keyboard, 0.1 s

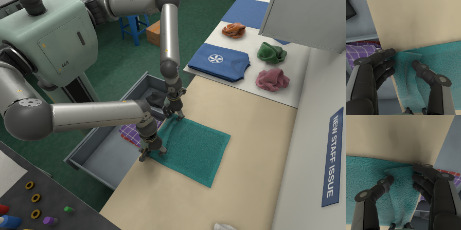R -120 788 363, 0 100 3, -96 -1 28, 36, tips 0 -28 145, 23 26 147, 0 25 147, -23 26 147. L -29 789 564, -3 100 0, 75 2 -67, 33, tips 0 26 144, 23 -24 146, 0 -24 146, -23 -24 146. Base. Camera 1592, -4 81 59, 100 4 0

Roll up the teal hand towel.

R> a1 x8 thumb 0 3 -1 index 0 -2 -1 middle 0 -2 -1 ring 0 -2 -1 L> a1 x7 thumb 0 -2 0 middle 0 2 0 ring 0 1 0
